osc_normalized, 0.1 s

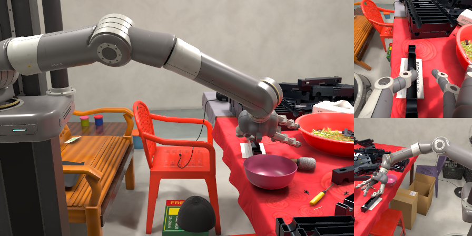R -3 761 54, -73 14 -67, 17 99 3, 38, tips 0 0 169, 30 126 156, 0 61 185, -30 126 156. Camera 1187 446 514, -95 5 -31, 6 100 -2

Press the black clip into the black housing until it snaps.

[0.000, 0.001, 0.025, 0.000, 0.000, 0.000, 0.33, 0.000, 0.000, 0.000, 0.000, 0.000, 0.000, 0.000, 0.029, -0.005, 0.000, 0.000, 0.000]
